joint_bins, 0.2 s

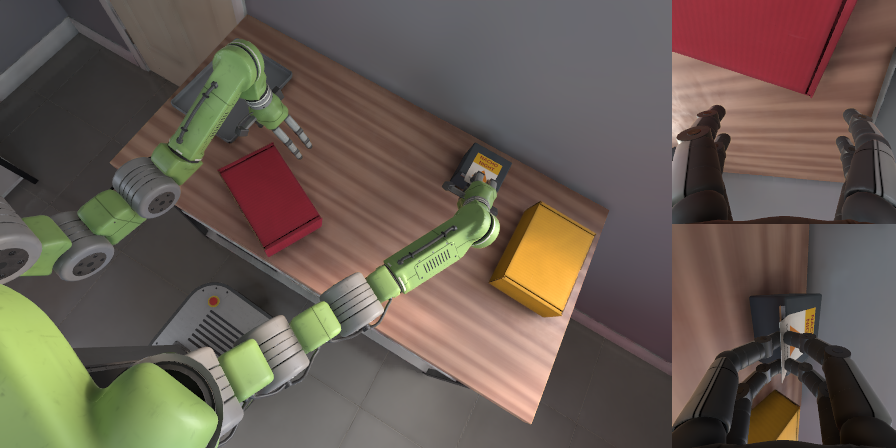R joints 24 42 26 29 43 -62 -17, 815 -429 90, 77 4 -64, 64 3 77, 0, tips 18 -6 145, 18 7 145, -18 6 146, -18 -6 145. L joints -10 15 64 43 67 -142 -29, 614 61 134, 17 -21 -96, 17 97 -18, 126, tips 18 74 146, 18 -74 147, -18 -74 146, -18 74 146. Torso joints 658. Base. Camera 244 -286 947, 29 12 -95, 56 -82 7

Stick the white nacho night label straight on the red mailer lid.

128 120 147 134 130 109 143 0 128 128 128 128 128 128 128 128 128 128 128 128 128 128 128 128 128 128 128 255 128 128 128 128 128 128 128 128 128 128 128 128 128 128 128 128
